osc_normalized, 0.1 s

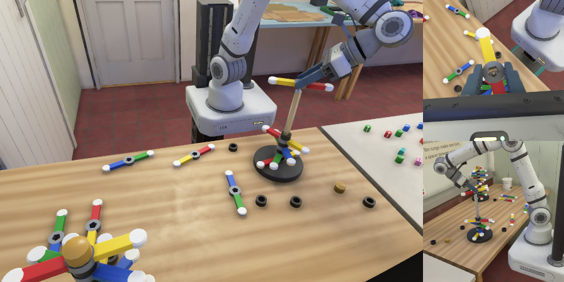R 421 71 1204, -44 -55 -71, -78 63 0, 35. Base. Camera 983 -379 1522, -73 26 -63, 30 95 5

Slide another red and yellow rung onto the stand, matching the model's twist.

[0.000, -0.001, -0.043, 0.000, 0.000, 0.000, 0.46, 0.000, 0.000, 0.000]
